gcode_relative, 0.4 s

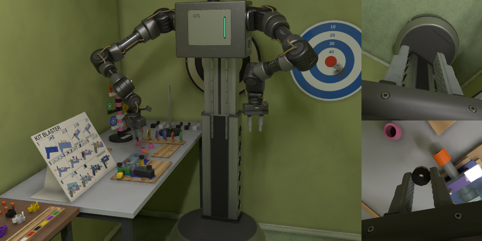R 309 -326 112, -22 0 -97, 39 92 -9, 25. L 250 250 181, 0 0 -100, 42 -91 0, 37. Base. Camera 2123 557 716, -91 -33 -25, -33 94 -3

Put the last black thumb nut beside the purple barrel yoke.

T1 G91 G1 X54.3 Y10.0 Z-19.8 A4.6 B1.0 C17.4 S14.8
